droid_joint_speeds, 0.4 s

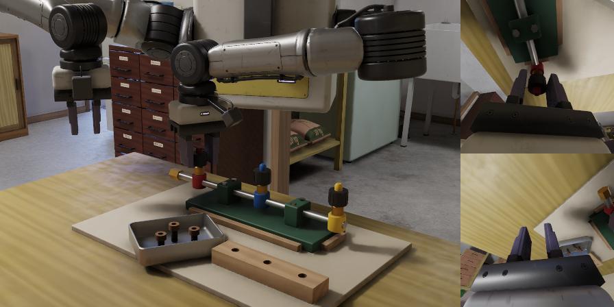R joints 123 55 -121 127 -77 76 -142, 407 -250 155, 0 0 -100, -45 89 0, 26. L joints 95 9 -97 116 -88 82 147, 351 -58 94, 0 0 -100, 65 -76 0, 36. Torso joints 564. Base. Camera 1335 248 417, -93 -23 -29, -24 97 0

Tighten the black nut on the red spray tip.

[0.00, 0.00, 0.00, 0.00, 0.00, 0.00, 0.00, 0.72, 0.00, 0.00, 0.00, 0.00, 0.00, 0.00, 0.00, 0.73, 0.000, 0.000, 0.000, 0.000]
